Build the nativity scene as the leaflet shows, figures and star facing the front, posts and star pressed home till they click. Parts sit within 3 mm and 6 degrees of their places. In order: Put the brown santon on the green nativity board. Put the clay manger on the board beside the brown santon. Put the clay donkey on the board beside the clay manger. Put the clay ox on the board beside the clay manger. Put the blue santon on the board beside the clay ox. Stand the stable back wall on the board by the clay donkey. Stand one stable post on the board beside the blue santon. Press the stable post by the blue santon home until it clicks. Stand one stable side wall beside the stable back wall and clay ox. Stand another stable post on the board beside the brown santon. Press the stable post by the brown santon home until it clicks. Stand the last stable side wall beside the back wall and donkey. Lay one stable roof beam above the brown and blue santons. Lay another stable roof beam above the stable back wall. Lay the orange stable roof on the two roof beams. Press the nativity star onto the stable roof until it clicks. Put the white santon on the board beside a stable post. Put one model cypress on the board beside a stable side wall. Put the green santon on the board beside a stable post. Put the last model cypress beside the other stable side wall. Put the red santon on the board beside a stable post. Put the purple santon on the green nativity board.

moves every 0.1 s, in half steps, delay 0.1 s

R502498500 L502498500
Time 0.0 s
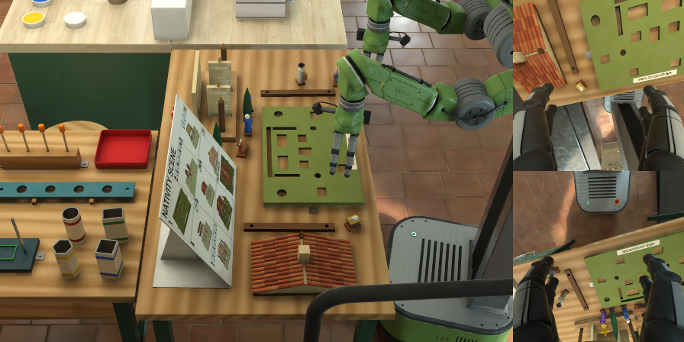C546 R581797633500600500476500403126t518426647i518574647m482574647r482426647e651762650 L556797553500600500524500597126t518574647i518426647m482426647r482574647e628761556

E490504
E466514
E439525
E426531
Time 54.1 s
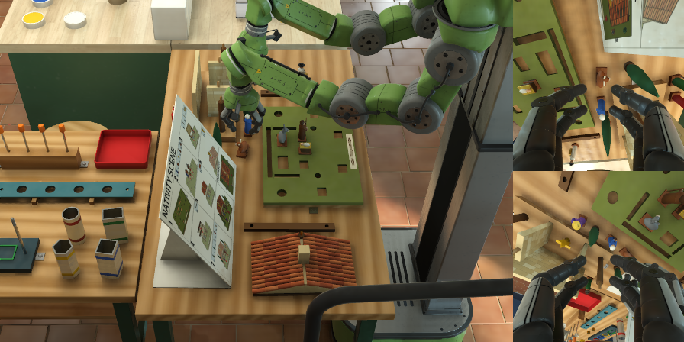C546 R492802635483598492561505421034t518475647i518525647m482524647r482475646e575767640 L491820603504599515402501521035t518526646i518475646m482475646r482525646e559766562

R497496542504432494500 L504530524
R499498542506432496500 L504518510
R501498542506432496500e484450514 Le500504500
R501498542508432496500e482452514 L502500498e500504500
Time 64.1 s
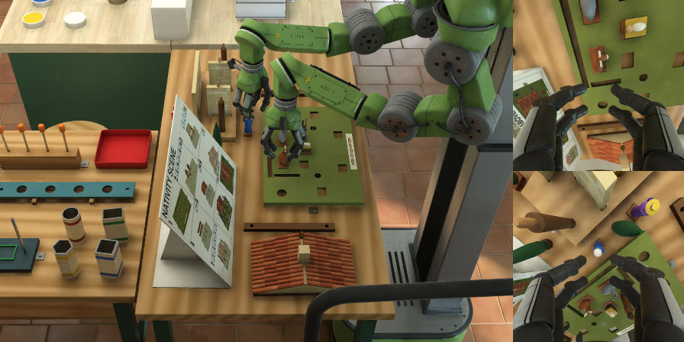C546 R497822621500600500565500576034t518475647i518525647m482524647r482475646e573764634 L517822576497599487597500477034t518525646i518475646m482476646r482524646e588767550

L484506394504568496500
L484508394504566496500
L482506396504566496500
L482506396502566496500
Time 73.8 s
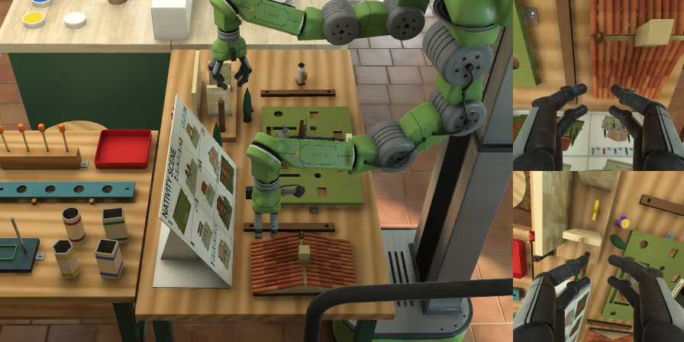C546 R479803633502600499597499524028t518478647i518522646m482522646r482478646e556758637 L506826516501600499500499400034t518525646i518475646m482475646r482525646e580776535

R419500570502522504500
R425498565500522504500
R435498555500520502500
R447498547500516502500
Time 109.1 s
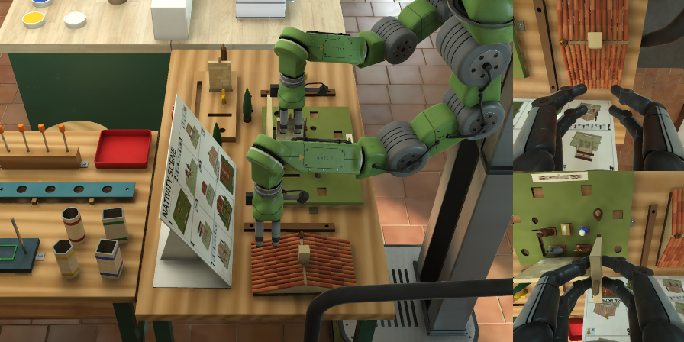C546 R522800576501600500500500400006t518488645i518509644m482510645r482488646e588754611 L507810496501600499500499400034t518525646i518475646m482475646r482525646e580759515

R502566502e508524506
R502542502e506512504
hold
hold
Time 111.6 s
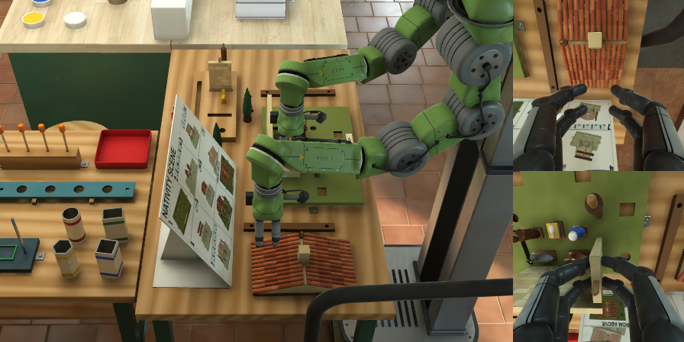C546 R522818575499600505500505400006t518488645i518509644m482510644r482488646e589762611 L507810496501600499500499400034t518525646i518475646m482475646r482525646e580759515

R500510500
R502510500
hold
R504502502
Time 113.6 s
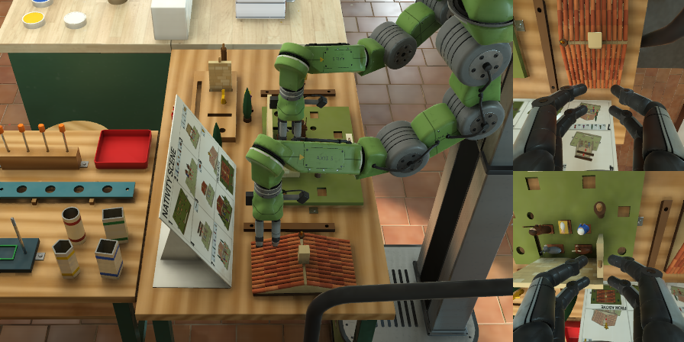C546 R521804576499600504504504400029t518477646i518522646m482522646r482478646e588758610 L507810496501600499500499400034t518525646i518475646m482475646r482525646e580759515

R459472581500456500500
R454490589500454500500
R452500593500456500500
R452500591500456500500
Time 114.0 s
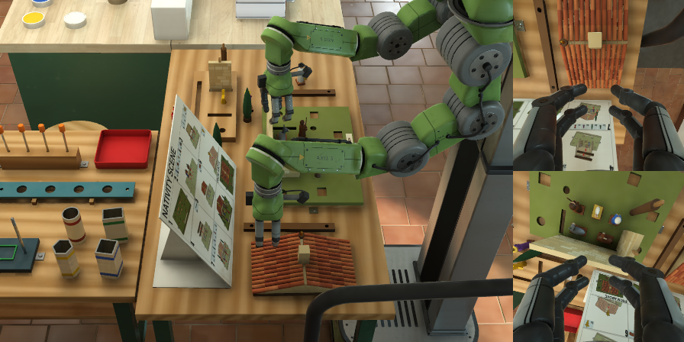C546 R512799594498600502535503407030t518476646i518523646m482523646r482477646e586753614 L507810496501600499500499400034t518525646i518475646m482475646r482525646e580759515

R456498585500460500500
R461498577500462500500
R467498565502468500500
R473498556502474500500e478484512
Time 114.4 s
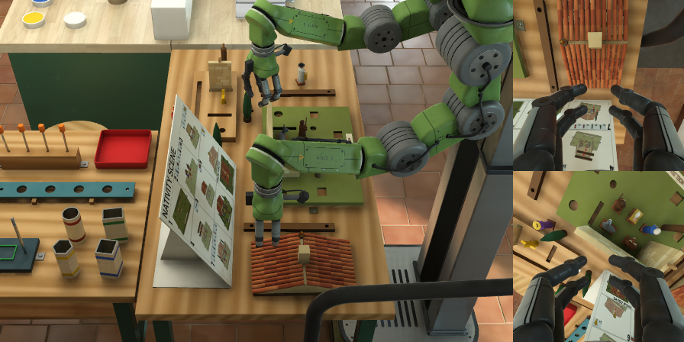C546 R503799611499600501561501421030t518476646i518523646m482523646r482477646e580750617 L507810496501600499500499400034t518525646i518475646m482475646r482525646e580759515

R481498542500480502500e482486510
R487498528500486502500
R494500514
hold
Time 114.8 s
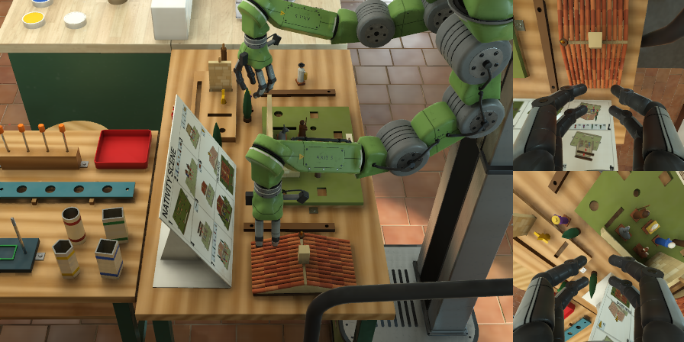C546 R498799619498600501571502429030t518476646i518523646m482523646r482477646e576747620 L507810496501600499500499400034t518525646i518475646m482475646r482525646e580759515

hold
R504498500
hold
B500491500
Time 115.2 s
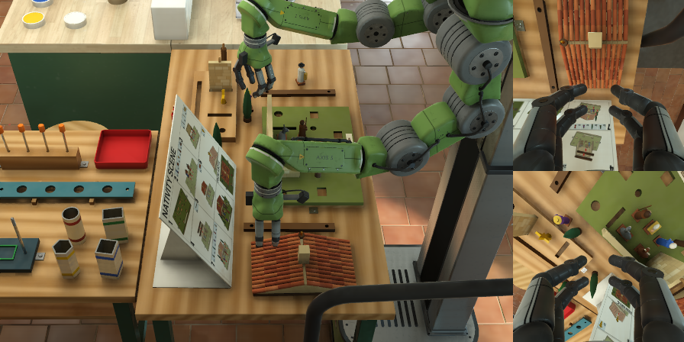C546 R498799619498600501571502429030t518476646i518523646m482523646r482477646e576747620 L507810496501600499500499400034t518525646i518475646m482475646r482525646e580759515

B500477500
B500464501
B500459501
R502502516 B500462500
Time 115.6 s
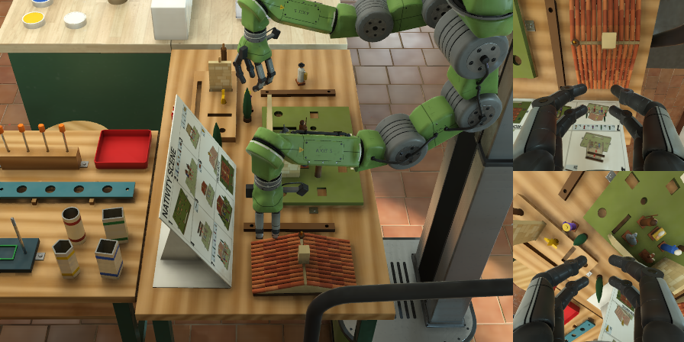C546 R498799628498600502571503429030t518476646i518523646m482523646r482477646e576748628 L507810505501600500500500400034t518525646i518475646m482475646r482525646e580759523

B500473499
hold
hold
hold
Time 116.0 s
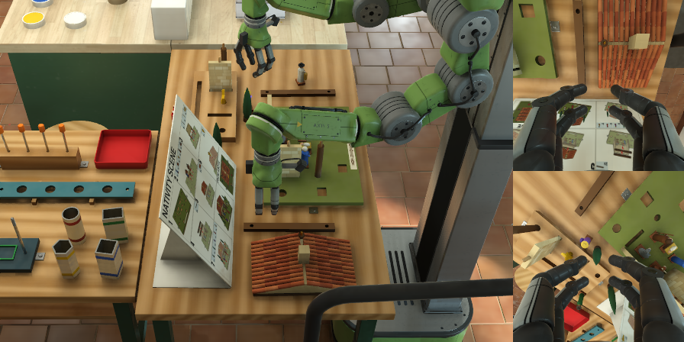C546 R498800642498600500570501429030t518476646i518523646m482523646r482477646e576747640 L506809519501600498500498400034t518525646i518475646m482475646r482525646e580759535

hold
hold
hold
hold
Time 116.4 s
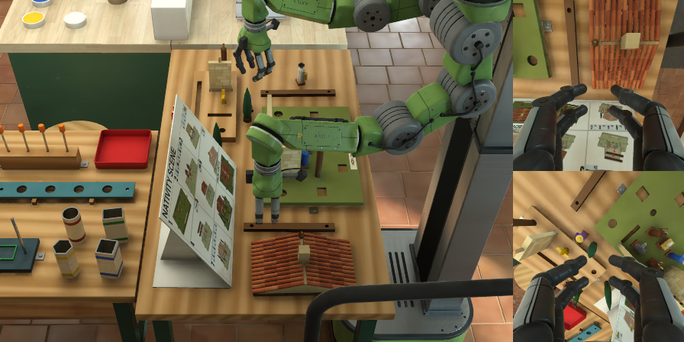C546 R498799637498600502571503429030t518476646i518523646m482523646r482477646e576747639 L506810514501600500500500400034t518525646i518475646m482475646r482525646e580759534

hold
hold
hold
R490500518500488500500
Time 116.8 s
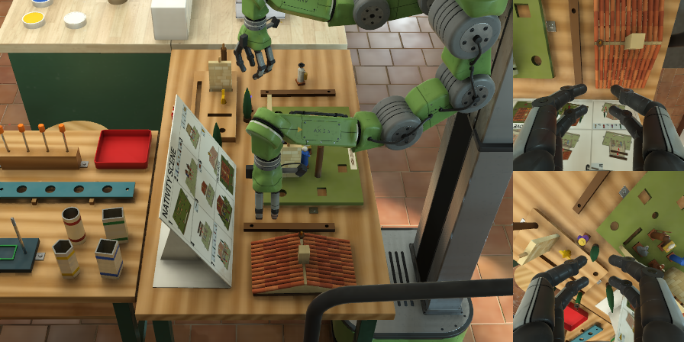C546 R498799639498600501571502429030t518476646i518523646m482523646r482477646e576747639 L506810516501600499500499400034t518525646i518475646m482475646r482525646e580759535

R475504548500476500500
R461506573500464500500
R452508589500454500500
R448508595500450500500
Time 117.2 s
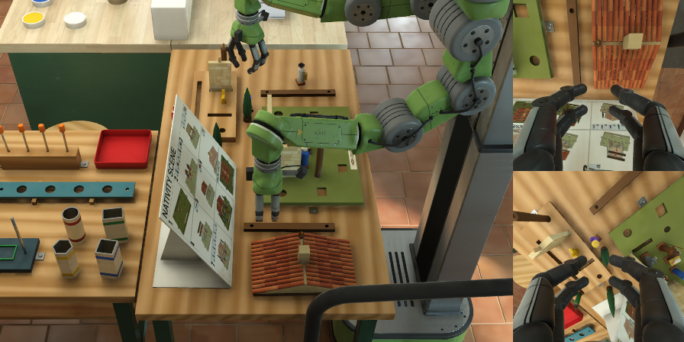C546 R492800649499600501583501445030t518476646i518523646m482523646r482477646e571746642 L507810515501600499500499400034t518525646i518475646m482475646r482525646e580759535

R448506593500450500500
R452504587502452500500
R457504581502456500500
R463504569502462502500
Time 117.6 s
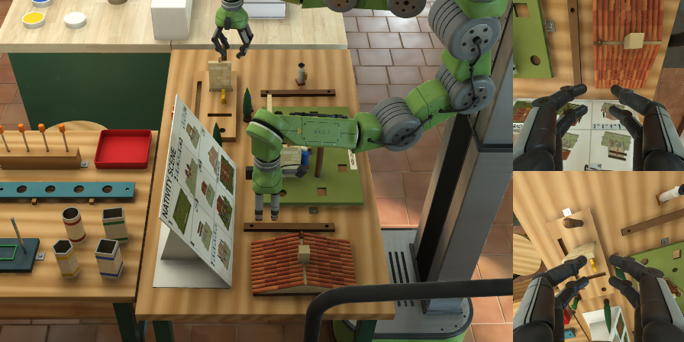C546 R481802669500600500597500478030t518476646i518523646m482523646r482477646e558741650 L506810516501600499500499400034t518525646i518475646m482475646r482525646e580759535

R469502559500468502500
R477502544500476502500
R485500530502484502500e478498516 Le496498500
R494500516502492502500e490504508
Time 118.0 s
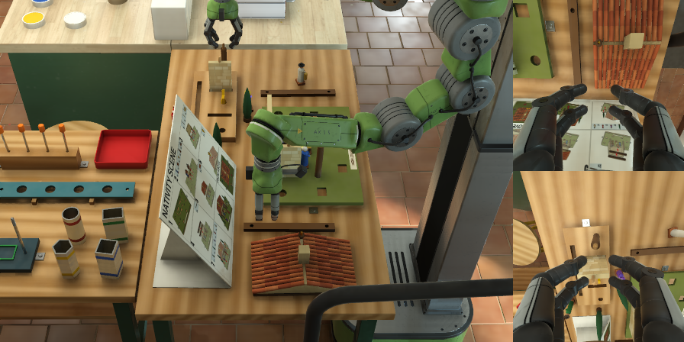C546 R475803680501600499600499499030t518476646i518523646m482523646r482477646e549736657 L506810516501600499500499400034t518525646i518475646m482475646r482525646e580759535

Re496502502
hold
hold
hold
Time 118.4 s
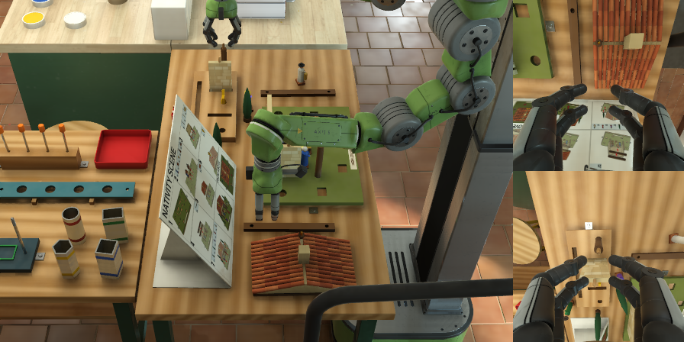C546 R474803682500600500600500501030t518476646i518523646m482523646r482477646e548736658 L506810516501600499500499400034t518525646i518475646m482475646r482525646e580758535

hold
R504506502
R504514504
R504522504
R502526502
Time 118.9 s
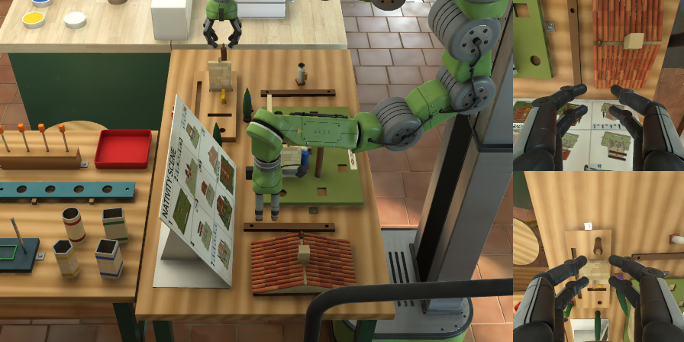C546 R474805682500600500600500501030t518476646i518523646m482523646r482477646e548737658 L506810516501600499500499400034t518525646i518475646m482475646r482525646e580758535

R504542500
R502550498
R502548498
R502536500t500502500i500498500m500498500r500502500
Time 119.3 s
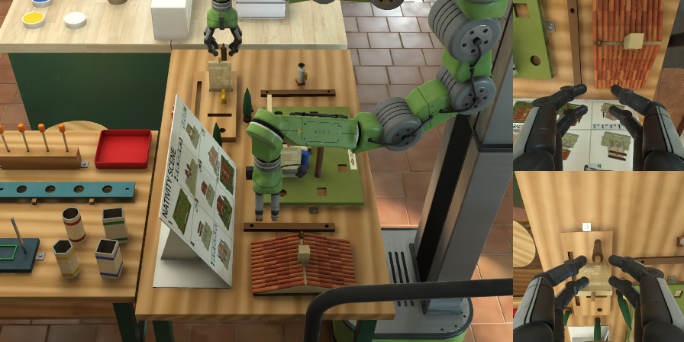C546 R474814682500600500600500501030t518476646i518523646m482523646r482477646e547740659 L506810516501600499500499400034t518525646i518475646m482475646r482525646e580758535

R504524500t500508500i500493500m500493500r500508500
R502512500t500511500i500489500m500489500r500511500
Rt500502500i500498500m500498500r500503500
Rt500509497i500486495m500486495r500514495
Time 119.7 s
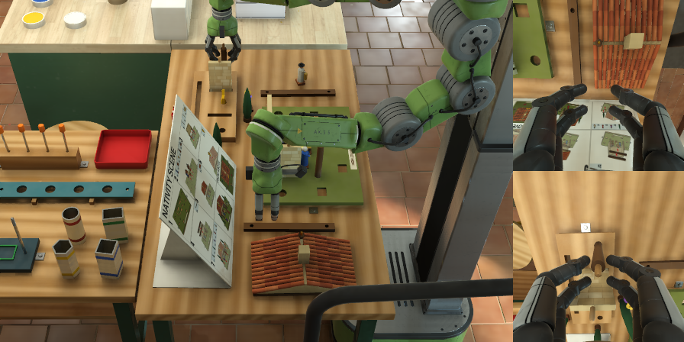C546 R474820682500600500600500501018t518483646i518517646m482518646r482482646e547742659 L506810516501600499500499400034t518525646i518475646m482475646r482525646e580758535

Rt500517492i500474488m500475488r500524488
Rt500525488i500466481m500467482r500532482
Ri500468483m500477487r500523487
Rt500524488
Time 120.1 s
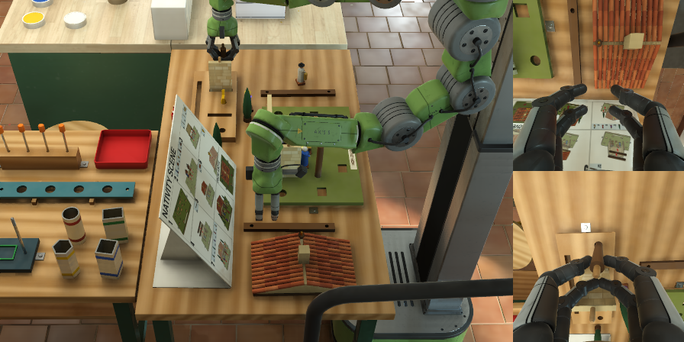C546 R474820682500600500600500501012t518485646i518513645m482505642r482495642e547742659 L506810516501600499500499400034t518525646i518475646m482475646r482525646e580758535

Rt500521490i500471485m500481490r500519490
Rt500514494i500480491m500490496r500511495
R504498498t500510496i500485494m500495498r500505498
hold
R504498498
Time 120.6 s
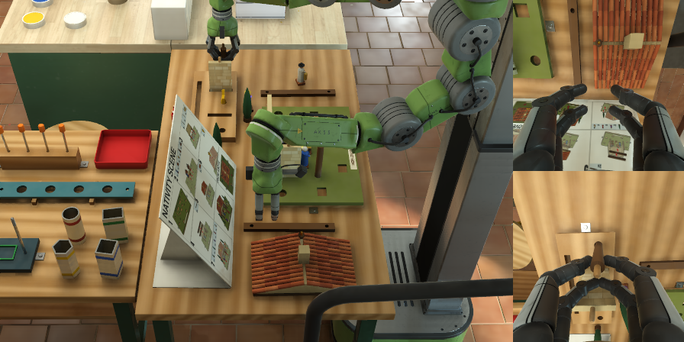C546 R474820682500600500600500501012t518485646i518514646m482506643r482494643e547742659 L506810516501600499500499400034t518525646i518475646m482475646r482525646e580758535

Ri500485494
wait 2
R504470500
R506440498500502500500
R518420488500514500500t500512495i500483493m500492497r500508497
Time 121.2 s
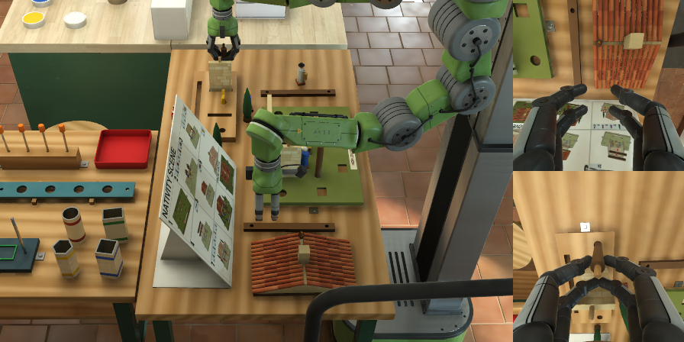C546 R474818682500600500600500501013t518485646i518514646m482506643r482494643e547742659 L506810516501600499500499400034t518525646i518475646m482475646r482525646e580758535

R538418475500528500500t500515494i500480491m500489495r500511495
R565442457500540500500t500517493i500476489m500486493r500515493
R585474446500548498500t500519490i500473486m500483490r500517490
R595496438498550498500t500521489i500470484m500480488r500520488
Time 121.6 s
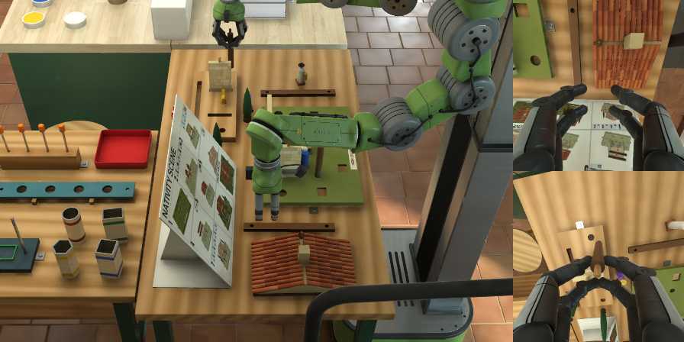C546 R481803677498600501599502483012t518486646i518514646m482506643r482495643e557742655 L506810516501600499500499400034t518525646i518475646m482475646r482525646e580758535

R597500438498550498500t500523488i500467482m500477486r500523486
R597500438498550496500i500467481
R591500434498550496500
R573500421500550498500
